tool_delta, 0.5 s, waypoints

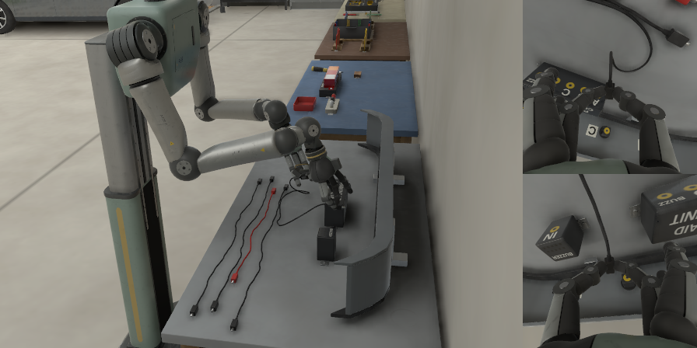R 185 769 1440, 33 93 -14, 40 -1 92, 6, tips 0 -13 143, 23 80 144, 0 11 145, -23 80 144. L 109 802 1718, 36 92 -16, -1 18 98, 6, tips 0 12 144, 23 -78 145, 0 -12 146, -23 -78 145. Base. Camera 896, -2 42 91, 100 4 0

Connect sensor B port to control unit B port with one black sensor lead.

R446526551491497478494t500534478i500500500m500452459r500500500 L478453557513502527494t500466478i500500500m500551455r500500500 B500500500
